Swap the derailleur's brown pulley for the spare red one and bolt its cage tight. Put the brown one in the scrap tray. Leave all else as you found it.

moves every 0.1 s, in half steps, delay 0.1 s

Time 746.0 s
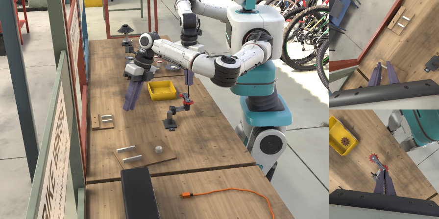C525 R521663659500600500576500435004e520592734 L461664601466594492553526581020e545616567

R500514500
R500512500
R500510500
R500508500
hold
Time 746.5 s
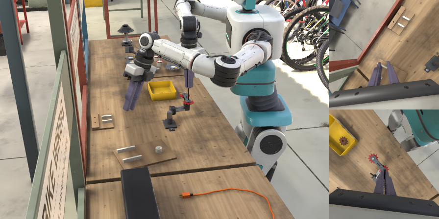C525 R521666659500600500576500435004e520594734 L461664601466594492553526581020e545616567

hold
R500502500500520500500
R500502498500540500500
R500502498500548500500
R500502498500548500500
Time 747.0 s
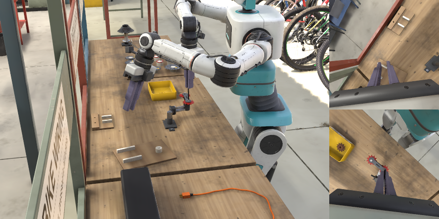C525 R521666659500600500562500422004e520593734 L461664602466594492553526581020e545616567

R500502498500550500500
R500502498500548500500
R500502498500532500500
hold
hold
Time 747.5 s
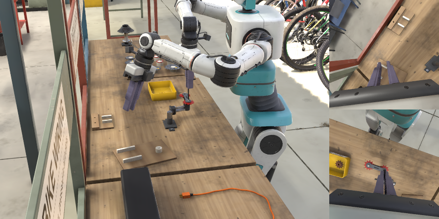C525 R521666659500600500532500405004e521591734 L461664602466594492553526581020e545616567

R500502500500520500500
R500502498500536500500
R500502500502528500500
hold
hold
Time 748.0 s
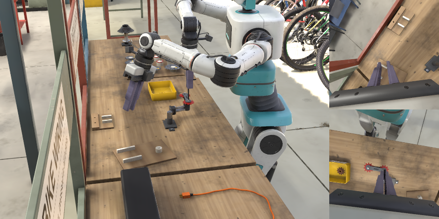C525 R521666659500600500517500401004e521590733 L461664601466594492553526581020e545616567

R500502500500518500500
R500502500500530500500
R500502500500524500500
hold
hold
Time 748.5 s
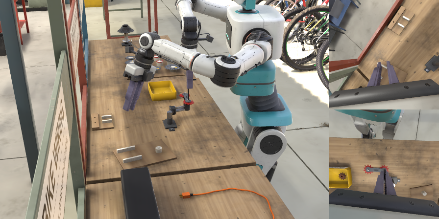C525 R521666658500600500504499400004e521590733 L461664601466594492553526581020e545616567

R500502500502488500500
R500500502502472500500
R500496502500478500500
R500490500
R500486500
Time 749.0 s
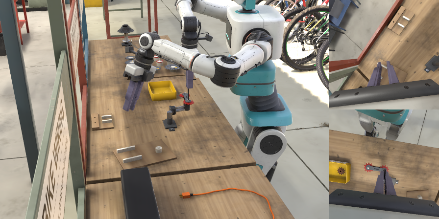C525 R521665659500600500518500402004e521590733 L461664601467594492553526581020e545616567

R500482500
R498474501500496500500
R492466506497486503500 L501500502
R475466518493458511500 L503498513502508500500
R459472531489428518500 L507494531506516501500
